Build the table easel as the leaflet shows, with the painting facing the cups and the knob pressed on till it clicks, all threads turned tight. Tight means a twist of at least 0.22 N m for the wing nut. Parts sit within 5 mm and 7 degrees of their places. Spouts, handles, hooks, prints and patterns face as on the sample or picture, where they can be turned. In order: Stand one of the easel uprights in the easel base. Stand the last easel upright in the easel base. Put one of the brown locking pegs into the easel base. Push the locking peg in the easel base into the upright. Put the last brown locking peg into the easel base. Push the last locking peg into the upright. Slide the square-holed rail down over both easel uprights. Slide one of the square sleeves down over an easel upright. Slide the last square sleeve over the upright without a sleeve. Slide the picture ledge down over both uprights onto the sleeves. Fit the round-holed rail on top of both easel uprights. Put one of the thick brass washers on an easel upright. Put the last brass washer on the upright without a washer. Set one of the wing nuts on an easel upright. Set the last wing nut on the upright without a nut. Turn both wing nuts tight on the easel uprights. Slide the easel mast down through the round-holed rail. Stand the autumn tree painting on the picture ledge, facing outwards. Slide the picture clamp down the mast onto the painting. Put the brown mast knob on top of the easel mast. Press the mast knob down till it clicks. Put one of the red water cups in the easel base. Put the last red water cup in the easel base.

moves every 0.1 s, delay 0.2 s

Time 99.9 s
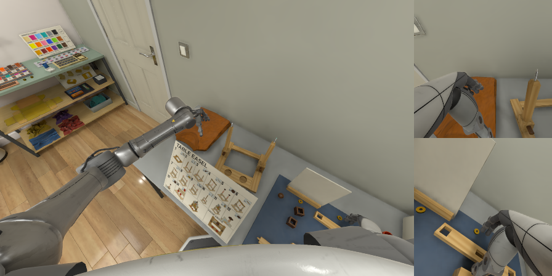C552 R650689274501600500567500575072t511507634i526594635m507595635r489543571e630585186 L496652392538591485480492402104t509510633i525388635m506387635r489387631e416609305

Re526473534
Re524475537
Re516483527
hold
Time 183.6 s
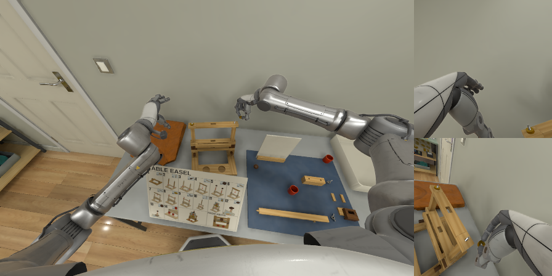C552 R539634391496599488448508585004t517537623i519565624m507548568r489546561e617579313 L456614377530572563514562423104t509510633i525388635m506387635r489387631e396630261

Rt500507498i501493497
Rt500504499i501495498
Rt500504499m500500501r500500501
Rt500505498m500500502r500500502
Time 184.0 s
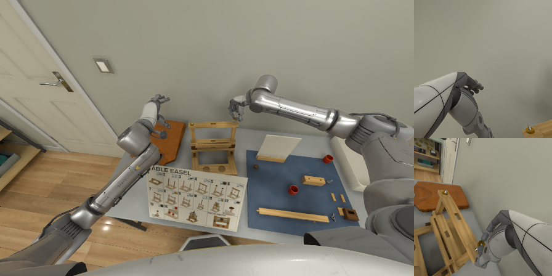C552 R535635389497599487447510584004t517537623i518565624m507548568r489546561e615580314 L456614377530572563513562423104t509510633i525388635m506387635r489387631e396630261

Rt500505498r500499502
R501499498t500505498m500500502
Rt500504499
Rt500504499r500500501
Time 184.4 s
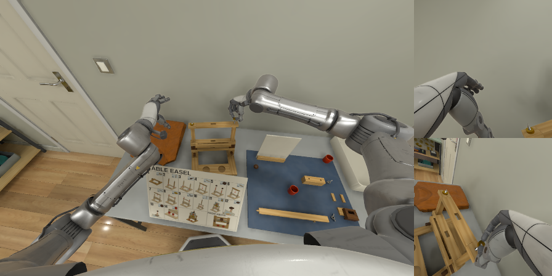C552 R535635389497599487447510584004t517537623i519565624m507548570r489546562e616580314 L456614377530572563513562423104t509510633i525388635m506387635r489387631e396630261

R500499499t500504499
Rt500505498
Rt500505498
R499501499t500505498
